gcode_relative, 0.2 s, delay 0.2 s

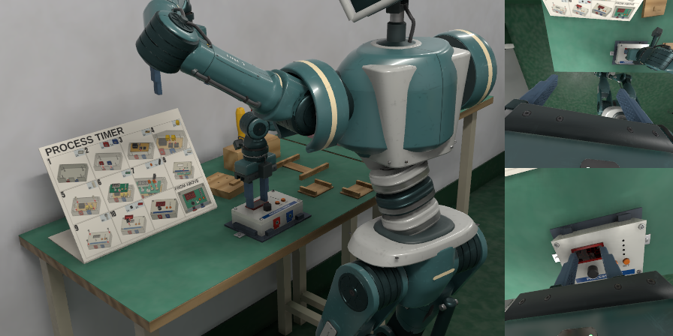R 393 124 66, 1 0 -100, 22 -98 0, 43. L 321 344 439, 0 0 -100, 0 -100 0, 110. Base. Camera -955 956 818, 79 -48 -38, -54 -84 -4

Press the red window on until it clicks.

T1 G91 G1 X0.0 Y0.1 Z-5.6
